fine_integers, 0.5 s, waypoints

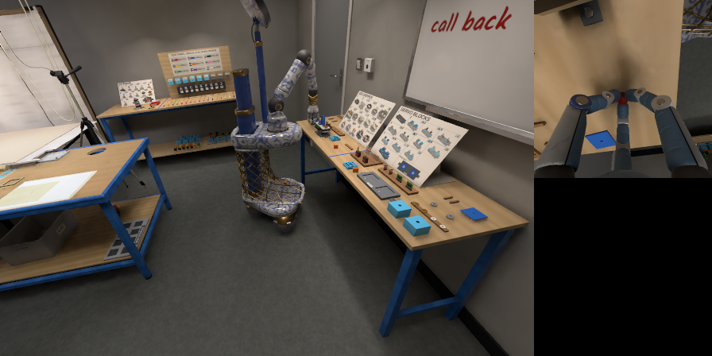R 297 317 751, 0 1 -100, -93 37 0, 10, tips 0 -13 146, 10 6 146, -12 7 146. Base. Camera 366 -1544 1392, -23 82 -53, 97 21 -9
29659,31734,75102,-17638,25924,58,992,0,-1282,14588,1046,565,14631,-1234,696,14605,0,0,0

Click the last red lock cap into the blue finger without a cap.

30117,30480,79649,-16169,26854,47,0,0,-509,14229,0,75,14082,-167,60,13971,17,7,0
